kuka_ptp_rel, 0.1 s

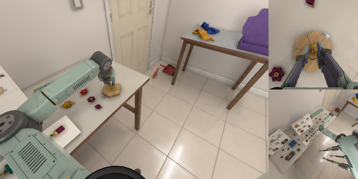R joints -43 87 83 104 107 79 -42, 809 -116 59, 38 -15 -91, -35 -94 0, 20. Torso joints 617. Base. Camera 231 -32 569, 66 -28 -70, -39 -92 0

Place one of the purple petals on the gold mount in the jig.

PTP_REL {A1 0.26, A2 0.77, A3 -0.71, A4 -0.15, A5 -0.79, A6 0.92, A7 -0.75}
